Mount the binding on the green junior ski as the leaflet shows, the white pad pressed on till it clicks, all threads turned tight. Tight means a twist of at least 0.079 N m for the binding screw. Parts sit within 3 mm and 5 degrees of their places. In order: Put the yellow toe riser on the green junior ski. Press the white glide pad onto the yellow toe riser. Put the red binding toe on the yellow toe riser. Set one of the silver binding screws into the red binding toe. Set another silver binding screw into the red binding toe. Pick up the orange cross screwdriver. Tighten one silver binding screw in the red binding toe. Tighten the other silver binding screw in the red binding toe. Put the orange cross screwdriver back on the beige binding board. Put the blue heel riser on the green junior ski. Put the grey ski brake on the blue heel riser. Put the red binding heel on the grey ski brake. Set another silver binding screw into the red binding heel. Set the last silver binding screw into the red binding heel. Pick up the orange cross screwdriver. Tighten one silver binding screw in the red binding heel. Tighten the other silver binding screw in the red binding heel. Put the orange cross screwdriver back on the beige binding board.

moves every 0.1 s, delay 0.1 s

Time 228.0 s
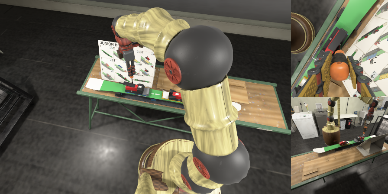C563 R475652374501600501458500591031e522542288

R501502498
R501502498
R501502499
hold
hold
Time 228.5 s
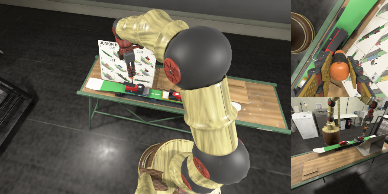C563 R476654374501600501457500590031e522543289

R501500499500524500500
R501500499500548500500
R501500499500559500500
R501500500500560500500
R501500500500560500500
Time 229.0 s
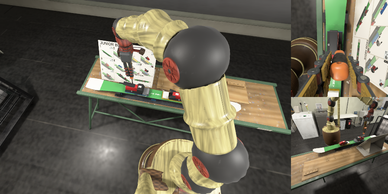C563 R475654375501600500512500599031e522543290

R502500499500559500500
R502500499500559500500
R502500499500560500500
R502500499500560500500
R502500498500560500500
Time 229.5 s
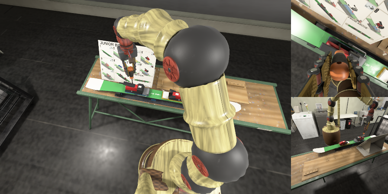C563 R476654375500600499597501525031e522543290

R502500498500560500500
R502500498500560500500
R502500497500560500500
R502500497500560500500
R501500497500559500500
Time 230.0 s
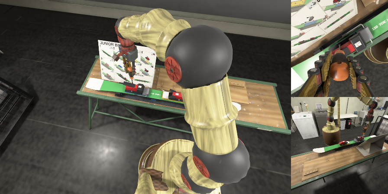C563 R476654375498600500566501425031e523543290

R501500497500559500500
R501500497500560500500
R501500497500560500500
R500500497500560500500
R500500498500556500500
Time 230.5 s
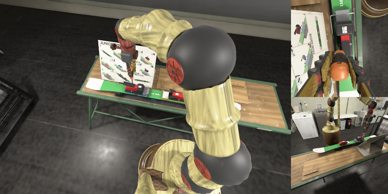C563 R476654374498600501464501407031e523542288

R501498498500535500500
R501496498500509500500
R501496499500479500500
R501496499500455500500
R501497499500444500500
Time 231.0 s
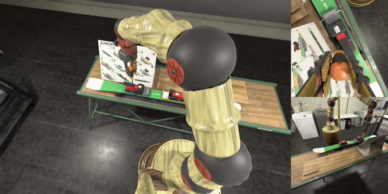C563 R476654374499600501447501415031e523542288

R501498499500442501500
R501498500500442501500
R501498500500442500500
R501498500500441500500
R500498500500441500500
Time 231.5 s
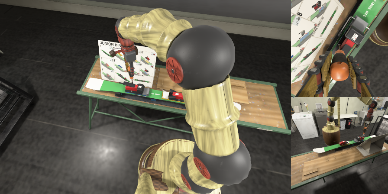C563 R476654375498600500550501413031e523542289

R500497499500442500500
R500497499500442500500
R500498499500441501500
R500498499500441501500
R500498498500441500500
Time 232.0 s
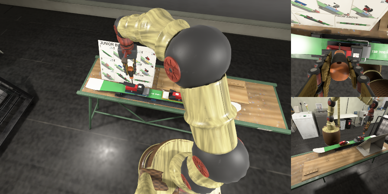C563 R476654375499600499600501504031e523543290

R500498498501441500500
R500498498501442500500
R501498498500442500500
R501498498500442500500
R501498498500441500500
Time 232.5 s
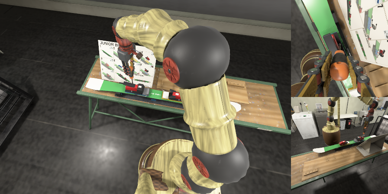C563 R476654375501600500543500590031e522543290

R501498497500441500500
R501497497500442500500
R501497498500442500500
R502498498500445500500
R502501498500465501500
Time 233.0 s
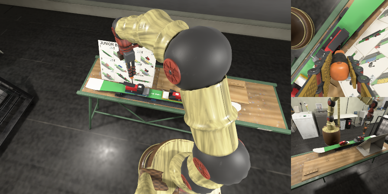C563 R475653374501600501449500586031e522543289

R501502498500491501500
R501501499500522500500
R500500500500546500500
R500500500500557500500
R501500500500559500500
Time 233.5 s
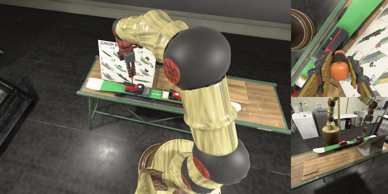C563 R475654374501600501461500592031e522543289

R501500500500559500500
R502500499500559500500
R502500499501560500500
R502500499501560500500
R502500499500559500500
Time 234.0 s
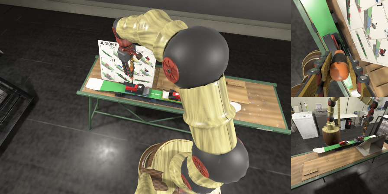C563 R475654375501600500564500577031e522543290

R502500499500559500500
R502500499500560500500
R502500498500560500500
R503500498500559500500
R502500498500559500500
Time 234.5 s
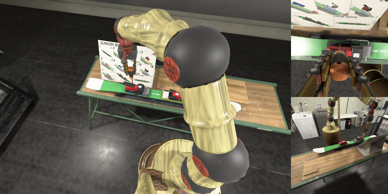C563 R476654375499600499598501479031e522543290

R502500498500559500500
R502500497500559500500
R502500497501559500500
R501500497501560500500
R501500497500560500500
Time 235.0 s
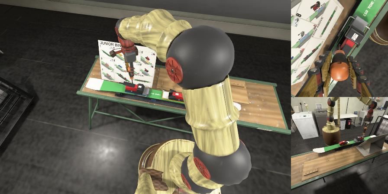C563 R476654375498600501528501404031e523543289

R501500498500559500500
R501500497500559500500
R500500497500555500500
R500500497500535500500
R501500498500513500500
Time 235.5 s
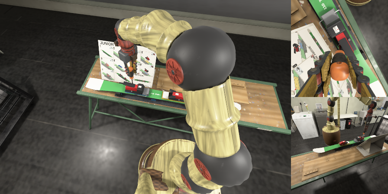C563 R476654374499600502432501427031e523542288

hold
hold
R501498498
R501496498500496500500
R501495499500476500500
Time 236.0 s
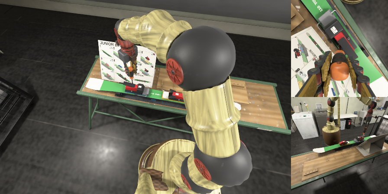C563 R476654374499600502428500430031e523542288

R502496499500454500500
R502497499500443500500
R501498500500442501500
R500498500500442501500
R501498500500441500500
